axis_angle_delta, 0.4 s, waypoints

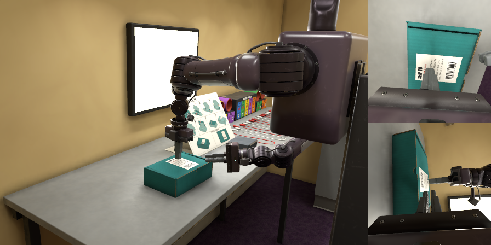R 441 -88 1025, 89 43 -13, 14 1 99, 6. L 554 -38 1019, 0 0 -100, -100 0 0, 0. Base. Camera -176 902 1474, 58 -77 -25, -79 -61 3

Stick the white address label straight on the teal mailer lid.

right position: -1.4 -7.5 4.3; rotation: 0.54 -0.83 0.11 0.3; gripper: 6.0
left position: -2.1 0.1 -1.2; rotation: -0.41 0.86 -0.30 0.1; gripper: 0.0
base: 0.0 0.0 0.0
